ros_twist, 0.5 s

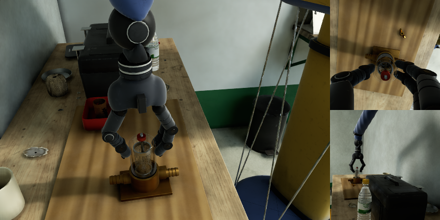R 732 69 134, 0 0 -100, -98 22 0, 49, tips 0 -37 176, 15 35 178, -15 35 178. Camera 892 490 531, -38 -74 -56, -88 47 -1

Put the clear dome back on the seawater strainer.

twist: {linear: {x: -0.002, y: 0.000, z: -0.017}, angular: {x: 0.00, y: 0.00, z: 0.00}}
gripper: {position: 0.034}
thumb: {thumb_x: 0.000, thumb_y: -0.016, thumb_z: 0.003}
index: {index_x: 0.000, index_y: 0.013, index_z: 0.002}
middle: {middle_x: 0.000, middle_y: 0.011, middle_z: 0.002}
